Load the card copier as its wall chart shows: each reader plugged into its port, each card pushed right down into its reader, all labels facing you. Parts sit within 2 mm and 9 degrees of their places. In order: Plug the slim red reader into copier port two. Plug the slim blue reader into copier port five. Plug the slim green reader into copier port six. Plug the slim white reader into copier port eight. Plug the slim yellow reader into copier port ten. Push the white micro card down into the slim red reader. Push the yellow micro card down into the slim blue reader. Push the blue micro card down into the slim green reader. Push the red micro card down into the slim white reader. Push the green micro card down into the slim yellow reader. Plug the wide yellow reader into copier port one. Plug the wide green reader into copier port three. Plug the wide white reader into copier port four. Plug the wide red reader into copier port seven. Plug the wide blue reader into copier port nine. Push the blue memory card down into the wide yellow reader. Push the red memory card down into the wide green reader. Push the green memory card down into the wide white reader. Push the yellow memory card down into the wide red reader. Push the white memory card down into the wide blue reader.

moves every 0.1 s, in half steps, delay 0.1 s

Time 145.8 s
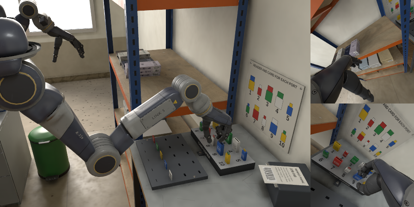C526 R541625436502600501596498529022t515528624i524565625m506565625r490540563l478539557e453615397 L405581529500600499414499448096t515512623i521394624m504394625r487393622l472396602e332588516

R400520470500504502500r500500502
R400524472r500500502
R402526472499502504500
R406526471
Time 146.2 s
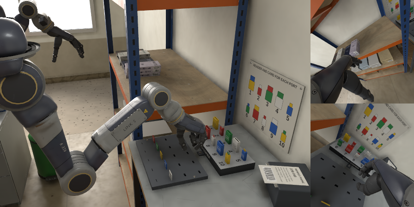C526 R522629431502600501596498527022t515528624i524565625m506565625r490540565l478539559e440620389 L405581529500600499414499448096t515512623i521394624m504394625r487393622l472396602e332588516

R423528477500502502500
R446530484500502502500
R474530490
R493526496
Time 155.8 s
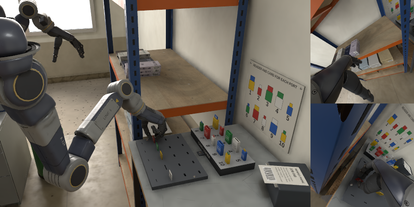C526 R495639464500600500597500526012t515533624i524560625m506560625r490540566l479539560e436620393 L405581529500600499414499448096t515512623i521394624m504394625r487393622l472396602e332588516

hold
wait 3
Rt500505500i500496500m500495500
hold
Rt500505500i500496500m500495500
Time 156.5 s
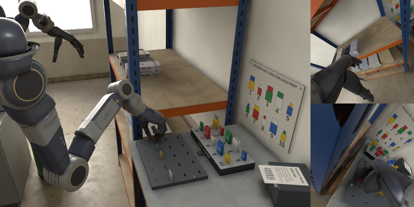C526 R495639464500600500597500526005t515537624i524557625m506557625r490540566l479539560e436620393 L405581529500600499414499448096t515512623i521394624m504394625r487393622l472396602e332588516

Rt500504500i500496500m500495500
Rt500504500i500496500m500495500
Rt501500500i500495500m500499500
Rt501505498i499499499m500498498l500500499
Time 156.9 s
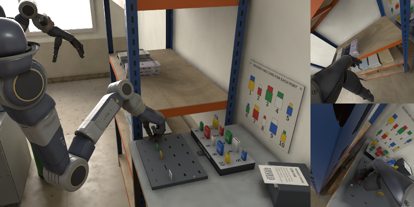C526 R495639464500600500597500526000t515539625i524554626m506553626r490540566l479539560e436620393 L405581529500600499414499448096t515512623i521394624m504394625r487393622l472396602e332588516

Rt501511496i499497498m500496497r500501498l500501498
Rt501516494i498496497m500493496r500500497l501500497
Ri498494498r500500497l501501497
R498496498r500500497
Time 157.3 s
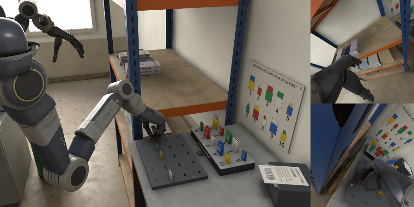C526 R495639464500600500597500526000t515541624i523554625m507553625r490540563l479539557e436620393 L405581529500600499414499448096t515512623i521394624m504394625r487393622l472396602e332588516

R498490498r500500497l501500498
R503482497r500500497l500500498
R509474496
R526470493t501513495r500500497l500500498
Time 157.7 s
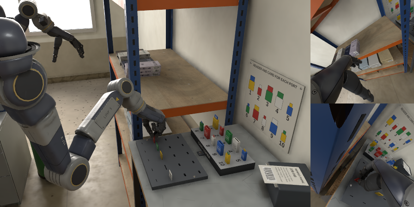C526 R495637464500600500597500526000t515541624i523554625m507553625r490540560l479540555e436620394 L405581529500600499414499448096t515512623i521394624m504394625r487393622l472396602e332588516

R551470491500500498500
R572472487r500501498l500501498
R585470486500500498500
R591468487501500496500
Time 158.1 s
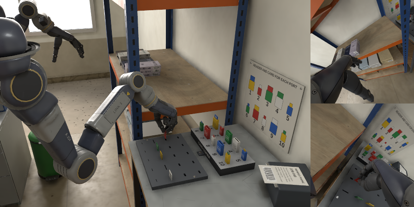C526 R511629462501600500597499525000t515541624i523554625m507553625r491541558l479541552e444617400 L405581529500600499414499448096t515512623i521394624m504394625r487393622l472396602e332588516

R591468487501500496500r499501499l500501499
R591468485501500496500
R591468485503500495500
R591470485r500501499
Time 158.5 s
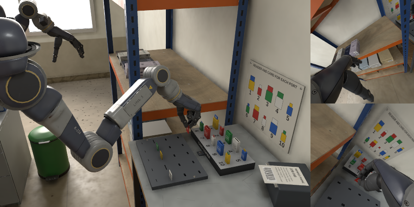C526 R529623460503600501597497526000t515541624i523554625m507553625r490542557l478542551e452613404 L405581529500600499414499448096t515512623i521394624m504394625r487393622l472396602e332588516

R591472485501500496500
R591474485501500496500
R593478486501500494500
R583488488
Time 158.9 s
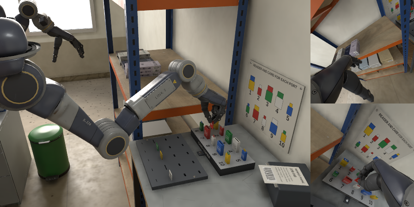C526 R553617456506600501596494526000t515541624i523554625m507553625r490542556l478542551e466602409 L405581529500600499414499448096t515512623i521394624m504394625r487393622l472396602e332588516

R566500488
R543510491
R519518496
R502518498
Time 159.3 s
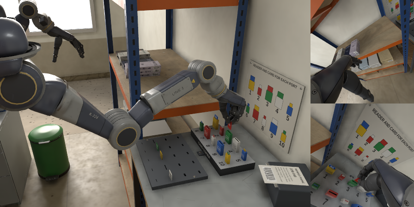C526 R563618455507600501596493526000t515541624i523554625m507553625r490542556l478542551e472597409 L405581529500600499414499448096t515512623i521394624m504394625r487393622l472396602e332588516

R498512498
R498506498500500498500
hold
hold
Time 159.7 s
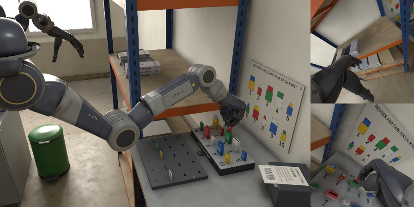C526 R563621455507600502596492526000t515541624i523554625m507553625r490542556l478542551e471598408 L405581529500600499414499448096t515512623i521394624m504394625r487393622l472396602e332588516

hold
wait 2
R498500498504494501500
R499502496504490501500
R499504496502492502500
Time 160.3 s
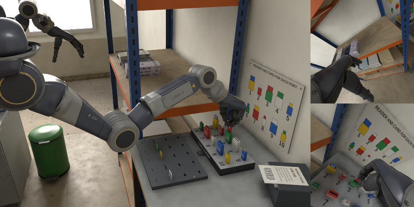C526 R563621455507600503595492529000t515541624i523554625m507553625r490542556l478542551e471599408 L405581529500600499414499448096t515512623i521394624m504394625r487393622l472396602e332588516

R499506496
R501508496
R498510498
R498506498
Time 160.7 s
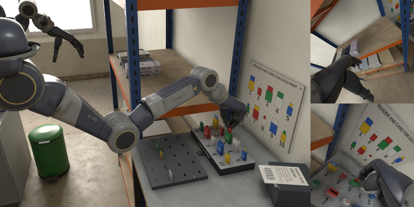C526 R563623455506600504595493531000t515541624i523554625m507553625r490542556l478542551e471599407 L405581529500600499414499448096t515512623i521394624m504394625r487393622l472396602e332588516

hold
hold
R498508498
R498518498
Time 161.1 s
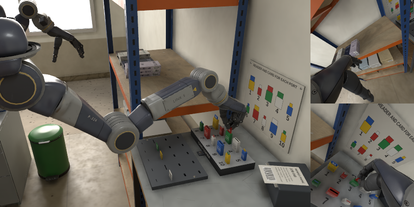C526 R563624455506600504595493531000t515541624i523554625m507553625r490542556l478542551e471599407 L405581529500600499414499448096t515512623i521394624m504394625r487393622l472396602e332588516

R498520498
R498514498
R500506498
hold
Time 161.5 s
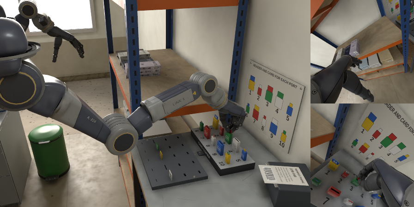C526 R563627455506600504595493531000t515541624i523554625m507553625r490542556l478542551e470600407 L405581529500600500414499448096t515512623i521394624m504394625r487393622l472396602e332588516

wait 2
R498502498t500506498i500497499m499497499
R498500498t500501500i500501500m500500501
R498500498t500499500i500502500m500502500
Rt500498500i500503500m500503500
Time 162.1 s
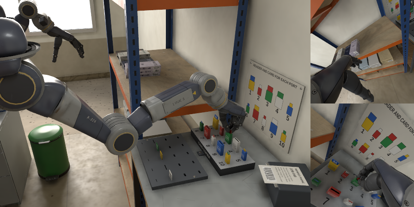C526 R563627455506600504595493531000t515540624i523554625m506553625r490542556l478542551e471600407 L405581529500600499414499448096t515512623i521394624m504394625r487393622l472396602e332588516

Rt500497500i500504500m500504499
Rt500495500i500504500m500505500r500499502l500499501
R498496498t500495500i500503500m500504500r500497503l500499504
R498494498r500499506l500499503
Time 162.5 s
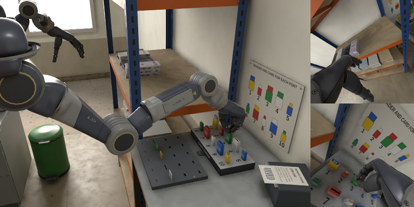C526 R563627455506600503595493531007t515536624i523558625m507558625r490542557l478541551e470600407 L405581529500600499414499448096t515512623i521394624m504394625r487393622l472396602e332588516

R498490498m500501500r500500504l501499505
R498484498r500500503
R497478497r500500502l501499504
R487474495r500500502l500500502
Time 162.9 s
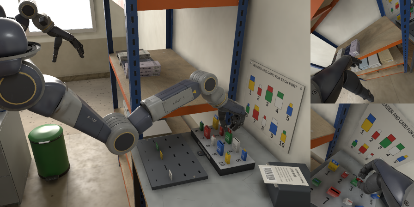C526 R563625455506600504595493531012t515533624i523560625m507560625r490540562l479540557e471599407 L405581529500600499414499448096t515512623i521394624m504394625r487393622l472396602e332588516

R462482496r500500502
R436496494500502502500r500500502l500500501
R418506492r500500502
R410512492499502504500
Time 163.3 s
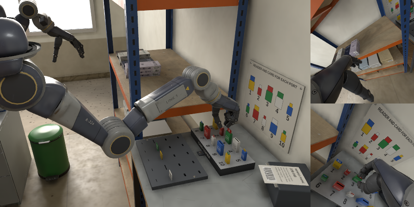C526 R555622455506600503595493530012t515533624i523560625m507560625r490540565l478539559e466603406 L405581529500600499414499448096t515512623i521394624m504394625r487393622l472396602e332588516

R408518492499502504500
R408520492497502503500
R408520492497502503500
R407520494499502504500
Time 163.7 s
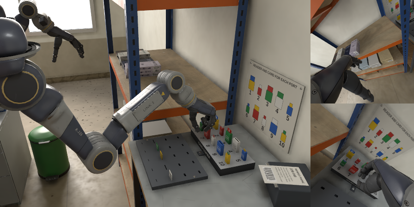C526 R535625453504600502596495529012t515533624i523560625m507560625r490540566l479539560e454613402 L405581529500600499414499448096t515512623i521394624m504394625r487393622l472396602e332588516

R408520492499502504500
R408522492497502505500
R408522492497502505500
R411524493499502504500
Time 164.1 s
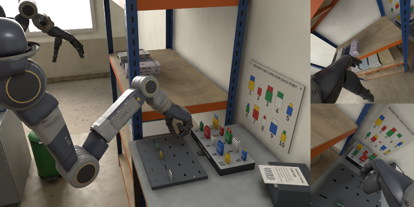C526 R514630452502600501596498527012t515533624i523560625m507560625r490540566l479539560e442619395 L405581529500600499414499448096t515512623i521394624m504394625r487393622l472396602e332588516

R429526495500502502500
R454528496
R476526497
R493522496500500502500
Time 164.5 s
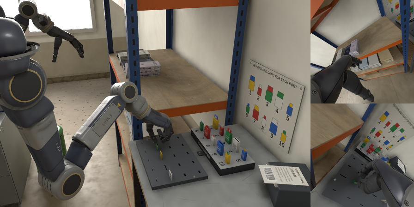C526 R499636451501600501597499526012t515533624i523560625m507560625r490540566l479539560e434622387 L405581529500600499414499448096t515512623i521394624m504394625r487393622l472396602e332588516

R500514498
R500508498
hold
hold
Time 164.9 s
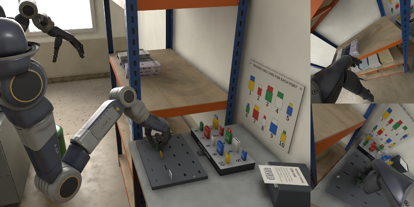C526 R498639451500600500597500526012t515533624i523560625m507560625r490540566l479539560e432622386 L405581529500600499414499448096t515512623i521394624m504394625r487393622l472396602e332588516

hold
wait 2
Rt500504500i500495500m500495500
hold
Rt500504500i500495500m500495500
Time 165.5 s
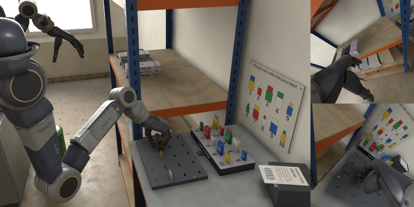C526 R498639451500600500597500526008t515535624i523558626m507558625r490540566l479539560e432622386 L405581529500600499414499448096t515512623i521394624m504394625r487393622l472396602e332588516

Rt500504500i500495500m500495500
Rt500504500i500495500m500495500
Rt500502500
Rt501505498i500498498m499498498r500500499
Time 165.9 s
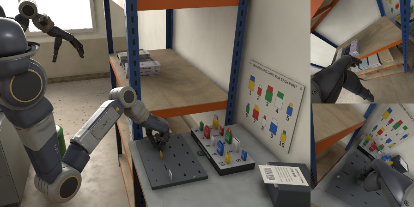C526 R498639451500600500597500526000t515538625i524552626m507552626r490540566l479539560e432622386 L405581529500600499414499448096t515512623i521394624m504394625r487393622l472396602e332588516

Rt501511496i499496498m499497497r500500497l500500497
Rt502515494i498495497m499495496l501500497
Rt501513495i498494497r500500497
R501496496i498493497m500494497r500500497l501501498
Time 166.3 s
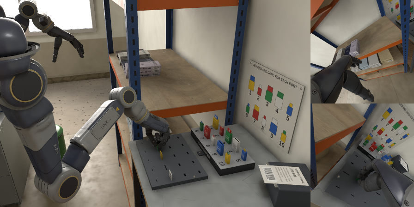C526 R498639451500600500597500526000t515540624i523553625m506553624r490540563l479539557e432622386 L405581529500600499414499448096t515512623i521394624m504394625r487393622l472396602e332588516

R501490496l501500498
R503482497r500500497l500500498
R509476498l500500498
R526472495r500501497l500500498
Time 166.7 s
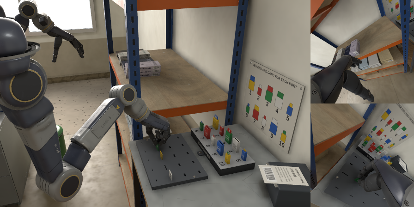C526 R499636451500600500597500526000t515540624i523553625m507553625r490540560l479540554e434622387 L405581529500600499414499448096t515512623i521394624m504394625r487393622l472396602e332588516

R551470491
R572470487500500498500r500501498l500501498
R585470486501500496500
R589468487501500496500
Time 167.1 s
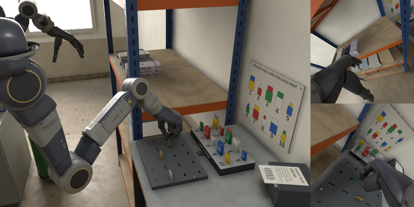C526 R511630450501600500597499526000t515540624i523552625m507553625r490541557l479540552e439620392 L405581529500600499414499448096t515512623i521394624m504394625r487393622l472396602e332588516

R591468487501500496500r499501499l500501499
R591468487
R591468485501500496500
R591470485503498495500
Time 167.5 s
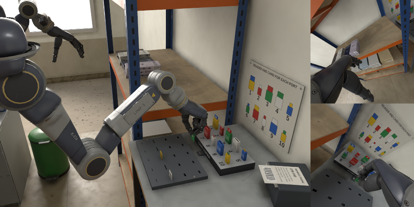C526 R532623447503600501597497526000t515540624i523552625m507553625r490542556l478542551e451615399 L405581529500600499414499448096t515512623i521394624m504394625r487393622l472396602e332588516

R591472485
R593474486501500496500
R593476486501500494500
R583488488
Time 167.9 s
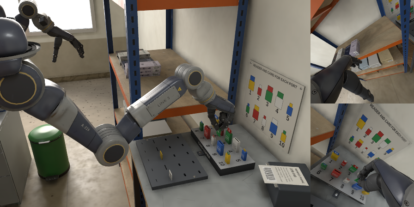C526 R553618444505600501596495527000t515540624i523552625m507553625r490542556l478542551e464606403 L405581529500600500414499448096t515512623i521394624m504394625r487393622l472396602e332588516

R566500488
R543512491
R519518496501500496500
R502518498
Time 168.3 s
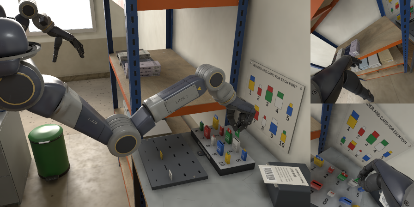C526 R566618442506600502596494527000t515540624i523552625m507553625r490542556l478542551e473599404 L405581529500600499414499448096t515512623i521394624m504394625r487393622l472396602e332588516

R498512500
R498504500
hold
R498500498
